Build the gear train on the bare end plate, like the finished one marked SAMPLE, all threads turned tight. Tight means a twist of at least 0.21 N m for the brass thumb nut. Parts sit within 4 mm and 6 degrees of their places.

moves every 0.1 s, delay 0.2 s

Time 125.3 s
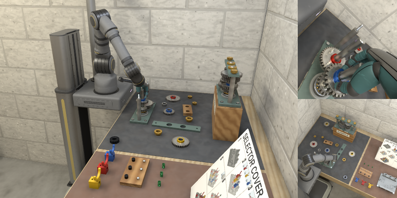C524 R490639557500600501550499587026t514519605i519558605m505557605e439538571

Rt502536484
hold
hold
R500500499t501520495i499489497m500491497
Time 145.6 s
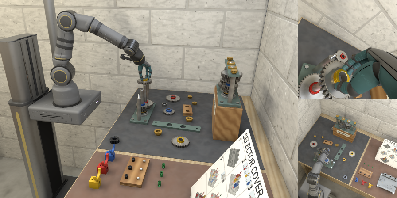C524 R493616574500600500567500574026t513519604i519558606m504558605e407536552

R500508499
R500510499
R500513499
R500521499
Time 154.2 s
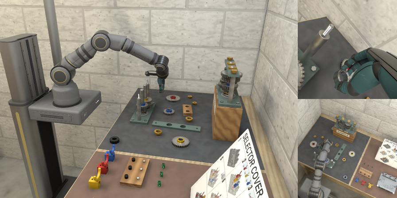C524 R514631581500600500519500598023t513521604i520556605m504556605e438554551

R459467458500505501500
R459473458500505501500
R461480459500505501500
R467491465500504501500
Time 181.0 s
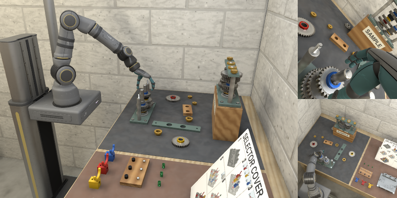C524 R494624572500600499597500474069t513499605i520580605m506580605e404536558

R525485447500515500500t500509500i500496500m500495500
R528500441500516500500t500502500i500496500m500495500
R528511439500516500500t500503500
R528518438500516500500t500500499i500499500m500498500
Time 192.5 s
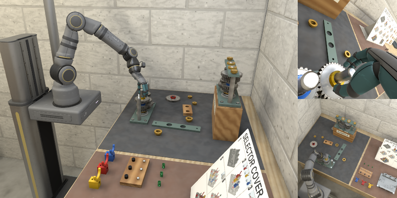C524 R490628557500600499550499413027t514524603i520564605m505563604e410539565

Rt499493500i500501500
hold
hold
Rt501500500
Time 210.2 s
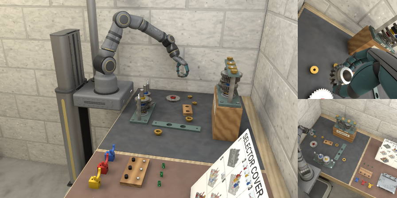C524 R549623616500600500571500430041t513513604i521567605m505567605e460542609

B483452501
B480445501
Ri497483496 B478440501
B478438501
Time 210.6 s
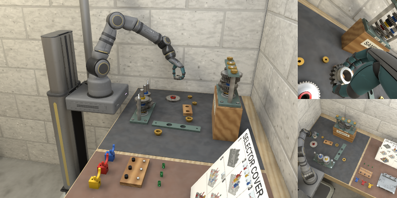C524 R539623600500600500571500430041t514513605i521567605m505567605e449542591

B478439501
B479442501
B481447501
Rt501531491i499484497 B484454501
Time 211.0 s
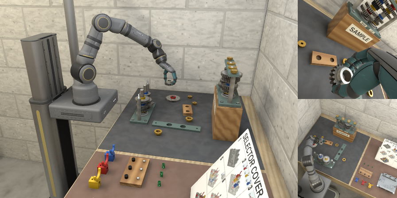C524 R525623577500600500572500430041t514513605i519566605m505567605e435542568

B487463501
B491474501
B495486500
hold
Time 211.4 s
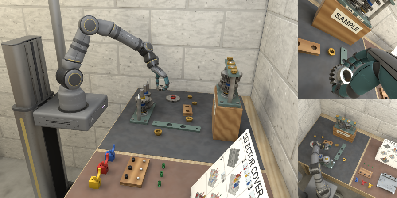C524 R514623559500600500572500430041t514513605i520566605m505567605e426542553

hold
hold
R500499499t500530491
hold
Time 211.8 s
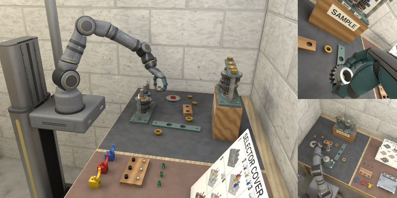C524 R513623559500600500572500430041t514513605i520566605m505567605e425542552

hold
R495494503
R489488507500501500500
R478485516500502500500
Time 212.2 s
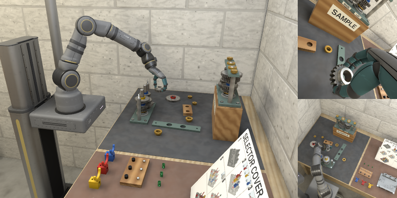C524 R513623559500600500572500430041t512513604i520566605m505567605e425542552

R469484523500503500500
R462486528500504500500
R460488529500504500500
R465491526
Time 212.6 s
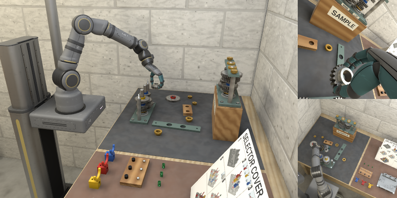C524 R506619564500600500570500429041t512513604i520566605m505567605e419540550

R472494520500503501500
R483496512
Rt503531491
hold
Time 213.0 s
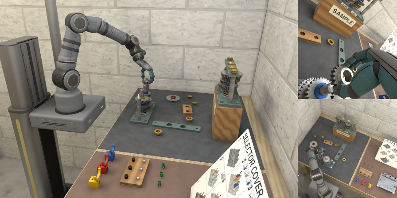C524 R495616573500600500568500426041t512513604i520566605m505567605e415538549

R499499499500500500500
hold
hold
hold
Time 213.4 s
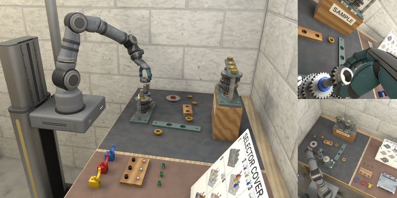C524 R493616574500600500567500426041t512513604i520566605m505567605e415538549

R501506500
R502512500
R502514500
R501512500
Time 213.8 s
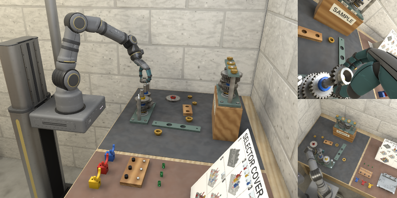C524 R494618574500600500567500426041t512513604i520566605m505567605e415539550

R500510499
R500510499t504531491m501484495
R500514499
R501519499
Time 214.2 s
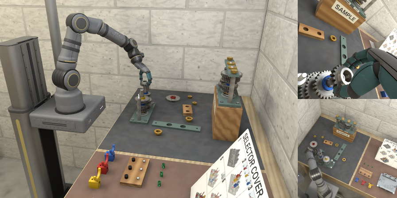C524 R494622574500600500567500426041t512513604i520566605m505567605e417539552

R500523499
R501524499
R500517499
R500509499
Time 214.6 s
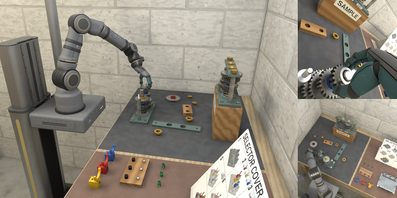C524 R494629574500600500567500426042t513513604i520566605m506567605e419541554

hold
hold
hold
R500500499t503524495i498488498m499488497
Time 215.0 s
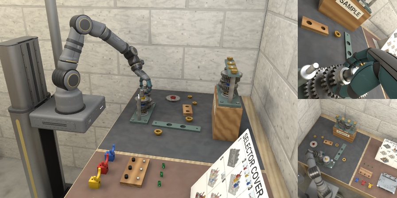C524 R494631574500600500567500426042t513513604i520566605m506567605e419541555

Rt501508499i499496500m500496499
Rt500499500i500501500m500501500
Ri500501500
Rt500499500i500502500m500502500
Rt500498500i500502500m500502500
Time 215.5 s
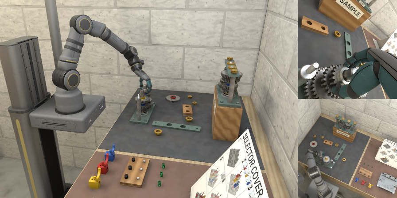C524 R494631574500600500567500426045t513511605i520567605m506568605e419541555

Rt500494500i500506500m500506500
Rt500491500i500508500m500508500
Rt500494500i500506500m500505500
Rt500498500i500502500m500501500
R501497499i500499500
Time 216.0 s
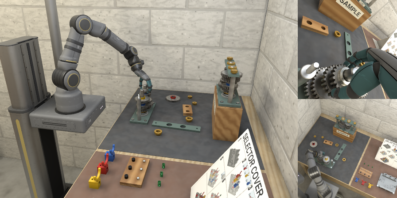C524 R494631574500600500567500426058t513504605i520574605m506575605e419541555

R501488499500499500500
R502477499500498500500
R510471501500495500500m499500500
R521472503500492500500t500502500i500498500m499497500
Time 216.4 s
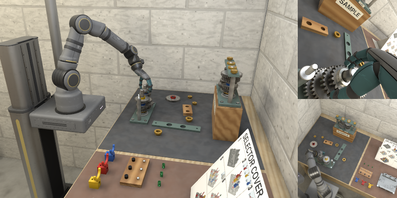C524 R494627574500600500568500427059t513503605i520575605m506575605e419541554

R538483507500488500500t500504500i500495500m500495500
R551496510500485500500t500504500m500495500
R559508515500483500500t500504500i500495500m500495500
R561516521501482499500t500504500
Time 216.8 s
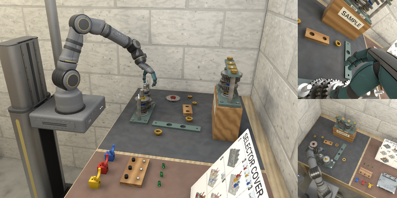C524 R504622576500600500576500435052t513506605i520571605m505571606e421542554

R557519530501482499500t500502500i500499500m500499500
R550521539501482499500t500512499i499494500m500494499
R540522549500482499500t500501500i500499500m500499500
R532523555500482499500t500511499i500494500m500494499
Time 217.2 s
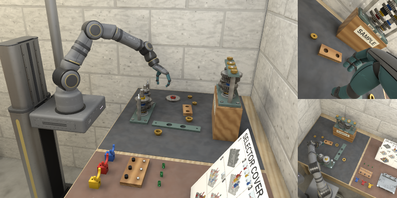C524 R523627585499600500587500451045t513511605i520568605m505568605e434551561

R525528555501482499500t500497500i500502500m500502500
R520532550501483500500t500497500i500502500
R514534537501485500500
R508531523501488499500
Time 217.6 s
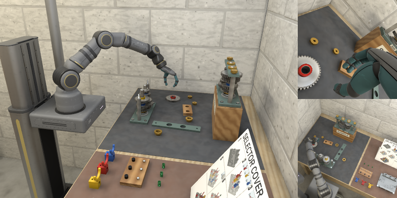C524 R532636603500600499595500470039t513514604i520566606m505566605e444565568

R504522511
hold
hold
hold
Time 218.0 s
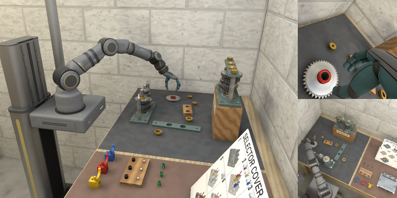C524 R535644609500600500598500480043t513511604i520567605m505567605e446571570

hold
hold
R502510502
R505521505500500501500
R506530506
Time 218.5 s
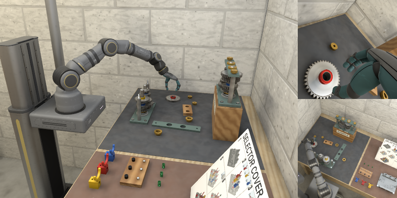C524 R535646609500600500598500480043t513511604i520567605m505567605e447572570

R506531506
R504527504
R503521503
R502513501
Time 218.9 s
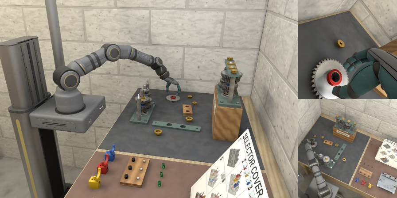C524 R537655611499600500598501480043t513511604i520567605m505567605e450580572

hold
hold
Rt500503500i500497500m500498500
Rt500505500i500495500m500495500
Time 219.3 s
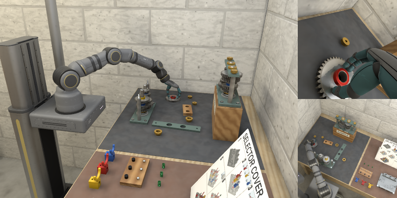C524 R537658612500600500598500480043t513511604i520567605m505567605e450583573

Rt500505500
Rt500505500i500495500m500495500
Rt500504500i500495500m500495500
Rt500504500i500494500
Rt500499500i500494500m500495500
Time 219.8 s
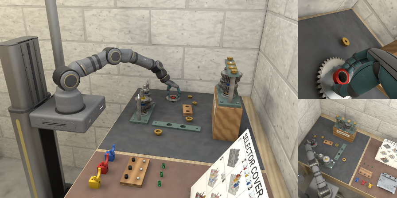C524 R537658612500600500598500480033t513517605i520563606m505561605e450583573

Ri500494500m500501500
R499501500t500507499i500496499m500497499
Rt502523494i499490497m500491497
Rt503535487i498483494m499484493
Rt504536485i497481493m499483493
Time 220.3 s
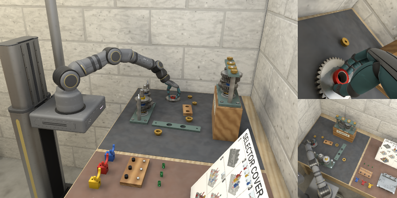C524 R537658612500600500598500480030t513517604i520559606m505559605e450583573

Ri497480493m499482492
Rm500482493
hold
Rt505535485
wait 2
R499489499500502500500
R499477498500504500500
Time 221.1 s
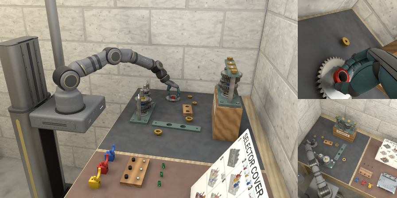C524 R537658612500600500598500480026t512520604i520559605m505558605e450583573

R497458496500508500500
R494443491500512500500
R488436485500515500500
R482436478500516500500
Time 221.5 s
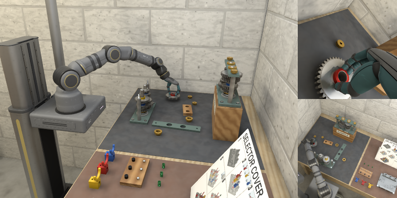C524 R536646610500600500595500470026t512520604i520558605m505558605e448578572

R475441471500517500500
R470447464500517500500
R465455458500517500500
R462461454500517500500
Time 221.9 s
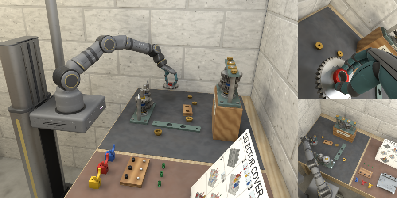C524 R529629603500600500589500455026t512520604i520558605m505558605e441563569

R460468452500517500500
R459474450500517501500
R458478449500517501500
R457481448499517501500
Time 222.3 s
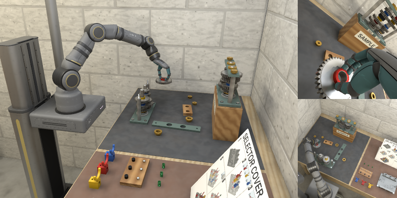C524 R515618586500600501578500437026t512520604i520558605m505558605e430549562

R456484447499517500500
R456487447499517500500
R457492448500517501500
R460497451500516501500
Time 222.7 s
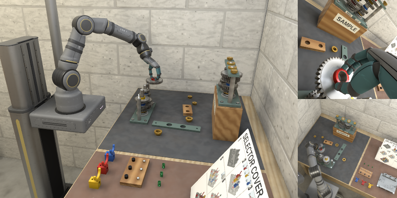C524 R503613571500600500566500425026t512519604i520558605m505558605e419540552

R468505462500514501500
R478511473499510500500t506536484m499482492
R488510486499506500500
R495506493
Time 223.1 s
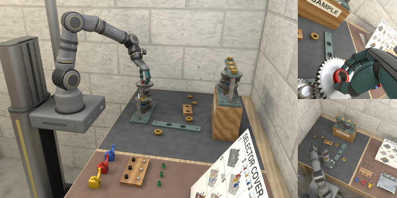C524 R491614558500600500553500415026t512520604i520558605m505558605e412536543

hold
hold
hold
hold
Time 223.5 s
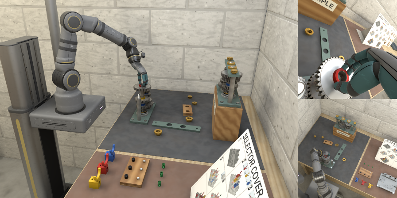C524 R490616557500600500551500414026t514519604i520559605m505557605e412536543

R499501499501500501500
R499504499
R499507499t503536484
R499508499
R500513499
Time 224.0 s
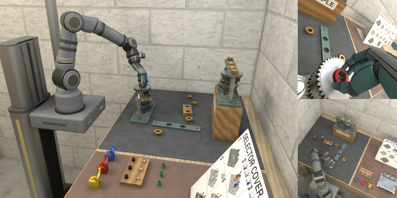C524 R490618557499600500551501414026t514519604i520559605m505557605e413536543

R500518499
R500522499
R500523499
R500516500
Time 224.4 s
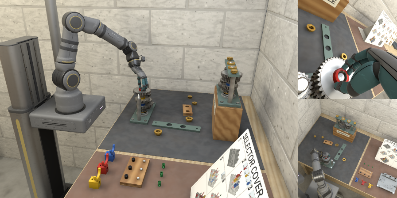C524 R490624557499600500551501414026t514519604i520559605m505557605e414537546

Rt502536484
hold
hold
hold
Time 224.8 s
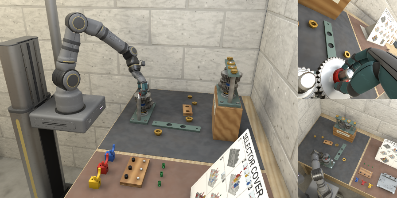C524 R490629557499600500551501414026t513520604i520559605m505558605e416538547

R499498499
R499500499t502526491i498486496m500487495
Rt500508499i499496500m500496499
Rt500499500i500501500m500501500
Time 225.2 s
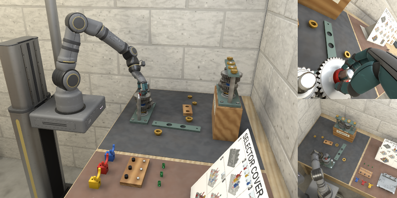C524 R490629557499600500551501414026t512520604i520559605m505558605e416538547

Rt500499500i500501500m500501500
Rt500498500i500501500m500501500
Rt500498500i500501500m500502500
Rt500493500i500505500m500506500
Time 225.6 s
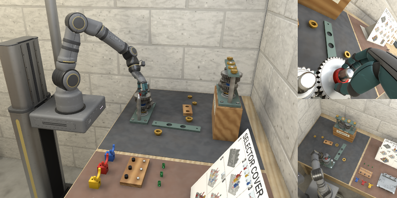C524 R490629557499600500551501414031t512518605i520562606m505560606e416538547

Ri500508499m500508499
Rt500495500i499509499m501506500
Rt500499500i500504500m501502500
R501497499501501500500i500499500
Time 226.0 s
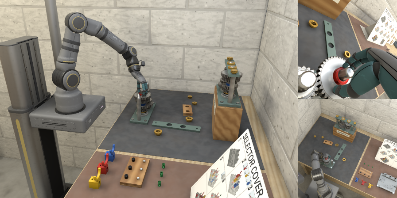C524 R489629557499600500551501414045t512511605i520570605m505568605e416538547

R501488499501502500500i500496500
R503478497500505500500t500496500i500501500m500503500
R510470493500509500500t500493500i500506500m500507500
R519469487500513500500
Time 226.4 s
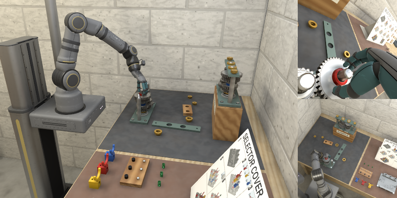C524 R490626557499600501549501413044t512511605i520568605m506567605e415538546

R532479478500516500500
R542492471500519500500
R549506467499520500500
R551516465499521500500
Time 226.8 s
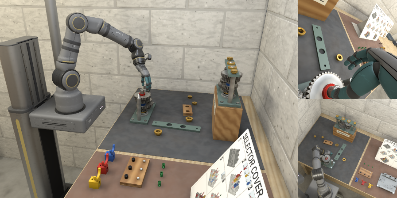C524 R498618551499600501533501406056t512505605i520574605m506574605e420539548

R550524465500521500500
R548529466500522500500
R546534468500522499500
R543539470500522499500
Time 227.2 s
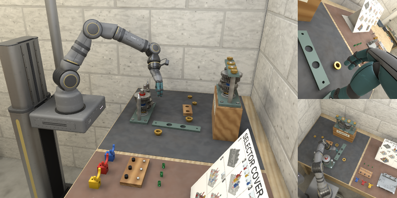C524 R517626538499600501506501400056t512505605i520574605m506574605e437550554

R536544475500521499500
R528547480500520500500
R518543487500516500500
R510534492500512499500
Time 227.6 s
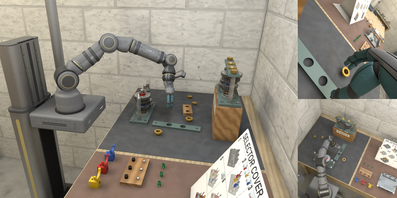C524 R527638531499600500484500401056t512505605i520574605m506574605e454568554

R504520496500507499500
R501509498
hold
hold
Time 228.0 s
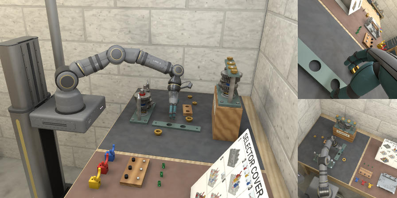C524 R530647529499600500474500404056t512505605i520574605m506574605e459578552

R501501499
R504510497
R507520494
R508528492
R508530492500500499500
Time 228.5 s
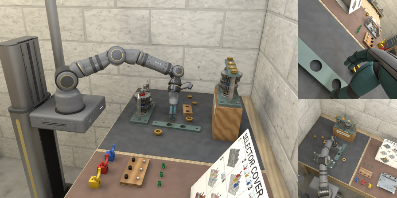C524 R531649529499600500474500404056t512505605i520574605m506574605e460580551

R506526494
R504521496
R502513497
hold
